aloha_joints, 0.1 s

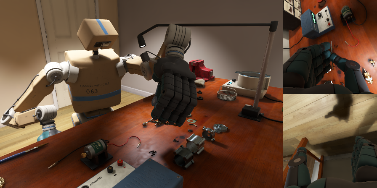R joints 2 45 143 31 -91 -55, 446 -321 479, 44 0 -90, 0 100 0, 156, tips 0 -96 181, 43 93 184, 14 93 184, -14 93 184, -43 93 184. L joints 109 16 37 37 -90 21, 870 -9 864, 43 -44 -79, -89 -7 -44, 0, tips 0 12 179, 43 -9 183, 14 -9 183, -14 -9 183, -43 -9 183. Torso joints 128. Camera 1247 -300 1094, -83 46 -33, 48 87 0
[1.897, 0.288, 0.642, 0.642, -1.576, 0.371, 0.00, 0.000, 0.012, 0.179, 0.043, -0.009, 0.183, 0.014, -0.009, 0.183, -0.014, -0.009, 0.183, -0.043, -0.009, 0.183, 0.039, 0.786, 2.492, 0.542, -1.587, -0.966, 1.00, 0.000, -0.096, 0.181, 0.043, 0.093, 0.184, 0.014, 0.093, 0.184, -0.014, 0.093, 0.184, -0.043, 0.093, 0.184, 0.128]

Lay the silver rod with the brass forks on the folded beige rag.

[1.869, 0.326, 0.631, 0.784, -1.516, 0.252, 0.00, 0.000, 0.009, 0.178, 0.043, -0.008, 0.182, 0.014, -0.007, 0.182, -0.014, -0.007, 0.182, -0.043, -0.008, 0.182, 0.039, 0.786, 2.492, 0.542, -1.588, -0.966, 1.00, 0.000, -0.096, 0.181, 0.043, 0.093, 0.184, 0.014, 0.093, 0.184, -0.014, 0.093, 0.184, -0.043, 0.093, 0.184, 0.128]
